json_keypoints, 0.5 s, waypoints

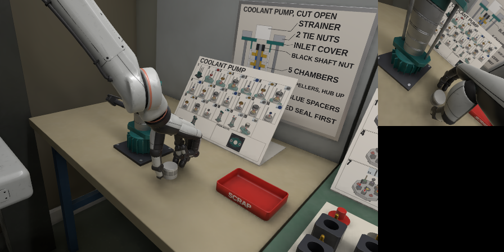R 499 -245 33, 0 0 -100, 99 12 0, 60, tips 21 26 177, 34 107 178, 9 107 178, -14 57 94, -30 55 84. Base. Camera 46 -711 457, 68 61 -41, 69 -72 7
{"arm": {"points": [498.4, -244.7, 152.7, 458.9, -249.8, 32.6, 538.8, -240.4, 32.9], "thumb": [21.4, 25.5, 176.7], "index": [33.5, 107.1, 178.4], "middle": [9.5, 107.4, 178.1], "ring": [-13.8, 56.7, 93.9], "little": [-30.0, 55.3, 84.4]}, "base": [0.0, 0.0, 0.000]}

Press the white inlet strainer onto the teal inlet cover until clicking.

{"arm": {"points": [498.3, -244.7, 152.8, 467.9, -248.8, 32.7, 529.9, -241.5, 33.0], "thumb": [21.5, 33.7, 176.7], "index": [33.5, 95.2, 178.5], "middle": [8.7, 97.9, 178.1], "ring": [-13.9, 56.6, 93.9], "little": [-30.2, 55.1, 83.9]}, "base": [0.1, 0.0, 0.000]}
